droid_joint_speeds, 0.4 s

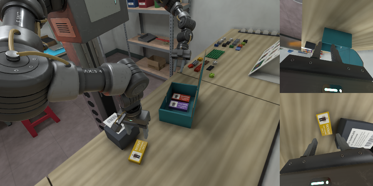R joints 71 44 -107 111 -66 -24 57, 399 -291 107, 0 0 -100, -99 -13 0, 63. L joints 46 54 -81 105 -37 4 38, 412 194 124, 5 -70 -71, 100 7 0, 29. Torso joints 885. Base. Camera 633 -569 596, -44 65 -62, 87 48 -12

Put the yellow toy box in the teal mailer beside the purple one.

[-0.23, -0.08, -0.02, -0.30, 0.23, -0.08, -0.26, 0.43, 0.00, 0.00, 0.00, 0.00, 0.00, 0.00, 0.00, 0.73, 0.000, 0.000, 0.000, 0.000]
